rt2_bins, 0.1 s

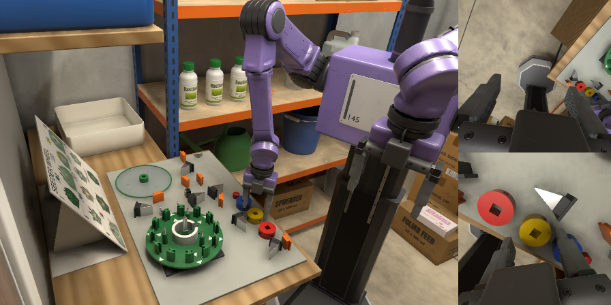R 311 -227 67, 0 0 -100, 35 -94 0, 61. L 525 125 422, 0 0 -100, 0 -100 0, 94. Base. Camera 1067 184 770, -70 -49 -52, -61 79 7

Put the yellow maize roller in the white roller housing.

0 127 128 126 128 128 128 89 128 128 128 128 128 128 0 128 128 128
